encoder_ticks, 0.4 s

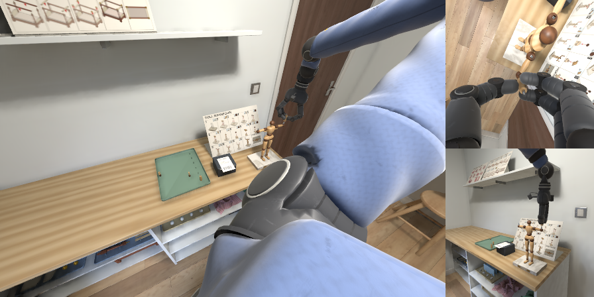R joints 35 135 -67 104 -53 33 87, 220 -924 300, 12 6 -99, 98 -14 11, 0, tips 0 -13 158, 15 9 160, -15 9 160. Torso joints 720. Base. Head -56 40. Camera 94 -81 726, 43 -63 -64, -83 -56 -1
2444,3579,1291,3230,1445,2427,3038,0,0,-13,158,15,9,160,-15,9,160,720,0,0,2048,1409,2501

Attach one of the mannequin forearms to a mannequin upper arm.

2446,3575,1285,3232,1448,2419,3039,0,0,-11,157,15,8,159,-15,8,159,720,0,0,2047,1410,2501
